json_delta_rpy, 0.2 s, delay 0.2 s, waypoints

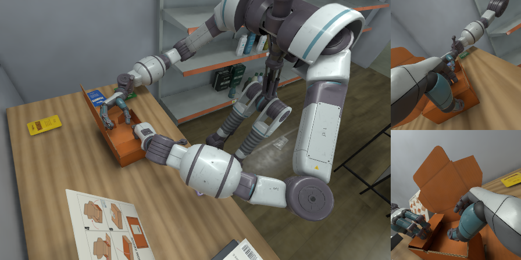R 656 -191 851, 2 94 -34, 99 4 17, 54, tips 23 21 153, 30 95 154, 7 96 155. L 603 -34 853, 1 -32 -95, -5 95 -32, 57, tips 21 -19 153, 29 -96 155, 6 -96 154. Base. Camera 804 499 1562, -46 -51 -73, -83 54 14

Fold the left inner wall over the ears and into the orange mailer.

{"right": {"position": {"x": -0.5, "y": 0.9, "z": -4.2}, "rotation": {"roll": 0.9, "pitch": 0.3, "yaw": 0.0}, "thumb": {"thumb_x": -1.8, "thumb_y": -0.8, "thumb_z": -0.1}, "index": {"index_x": 0.0, "index_y": 0.1, "index_z": 0.0}, "middle": {"middle_x": -0.8, "middle_y": -1.2, "middle_z": 0.1}}, "left": {"position": {"x": 0.7, "y": -0.8, "z": 0.5}, "rotation": {"roll": 11.6, "pitch": 0.7, "yaw": 0.1}, "grip": 0.46, "thumb": {"thumb_x": 0.0, "thumb_y": -2.7, "thumb_z": 0.0}, "index": {"index_x": 0.0, "index_y": 0.1, "index_z": 0.0}, "middle": {"middle_x": 0.0, "middle_y": 0.7, "middle_z": 0.0}}, "base": {"forward": 0.1, "left": -0.2, "turn_left": 0.0}}
